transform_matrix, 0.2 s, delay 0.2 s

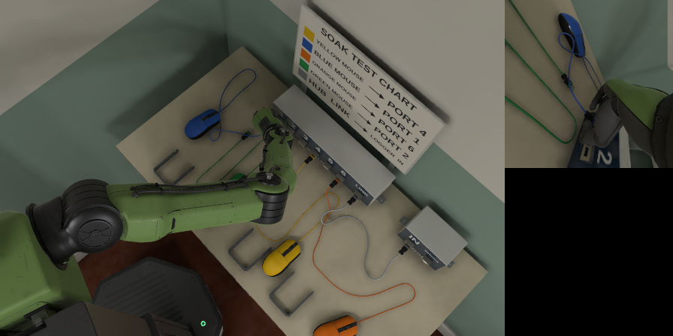R 282 -656 36, 15 -50 -85, 97 26 1, 13, tips 17 27 106, 18 67 107, 7 44 74, -10 40 66. Base. Camera -253 -320 1376, 31 -15 -94, -46 -89 -1
matrix: -0.213 0.966 0.147 0.282 0.824 0.258 -0.505 -0.656 -0.526 0.013 -0.851 0.036; gripper: 0.013; thumb: 0.017 0.027 0.106; index: 0.018 0.067 0.107; middle: 0.007 0.044 0.074; ring: -0.010 0.040 0.066
base: 0.000 0.000 0.000

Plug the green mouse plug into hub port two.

matrix: -0.230 0.964 0.131 0.280 0.842 0.265 -0.470 -0.653 -0.488 0.002 -0.873 0.047; gripper: 0.014; thumb: 0.018 0.027 0.106
